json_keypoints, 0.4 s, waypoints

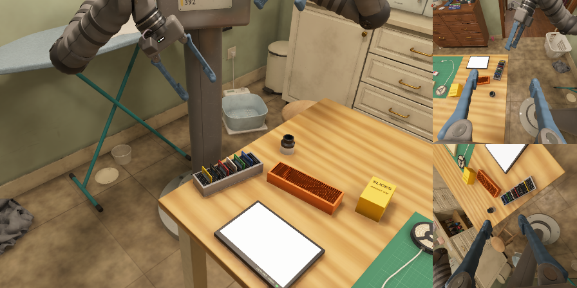R 535 -83 257, 12 52 -85, 2 -85 -52, 64. L 398 150 396, 49 -60 -63, -85 -49 -20, 124. Camera 1285 -156 669, -77 12 -62, 16 99 -1
{"right": {"points": [521.4, -145.2, 359.0, 534.6, -47.0, 279.3, 536.3, -119.1, 235.4]}, "left": {"points": [339.0, 221.9, 471.2, 337.4, 114.6, 381.3, 459.4, 185.5, 409.8]}}

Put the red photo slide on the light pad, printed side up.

{"right": {"points": [574.4, -120.5, 302.2, 594.3, -29.7, 215.3, 553.1, -94.2, 179.6]}, "left": {"points": [339.1, 222.0, 471.1, 337.3, 114.6, 381.4, 459.4, 185.4, 409.8]}}
